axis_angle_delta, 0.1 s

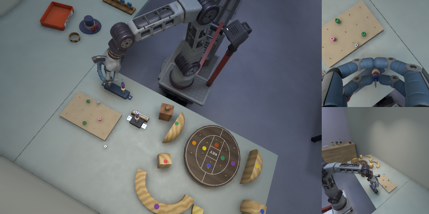R 720 -295 915, 34 -23 -91, -57 -82 0, 0, tips 18 -8 130, 18 5 130, -18 13 130, -18 -12 130. Base. Camera 1119 85 1781, -41 -8 -91, -45 89 12

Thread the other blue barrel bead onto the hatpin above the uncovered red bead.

position: 0.0 0.0 0.0; thumb: 0.0 -0.2 -0.1; index: 0.0 0.2 -0.1; middle: 0.0 -0.1 -0.1; ring: 0.0 0.0 -0.1
